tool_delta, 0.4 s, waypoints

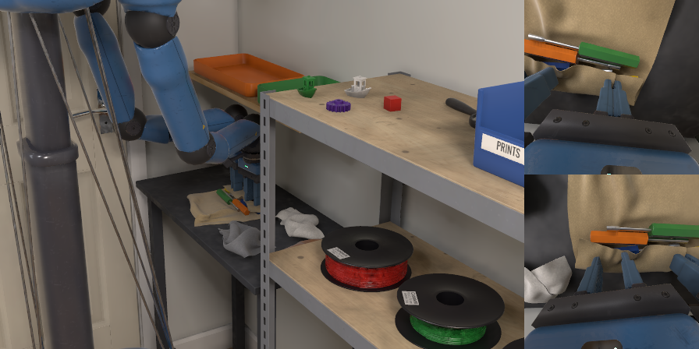R -26 865 2033, -1 100 0, -62 0 79, 35. L -80 867 2137, 0 100 0, -46 0 89, 5. Base. Camera 899, 0 36 93, 100 0 0

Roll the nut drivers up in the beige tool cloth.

R500499503500500500500 L500500503500500500501 B500500500
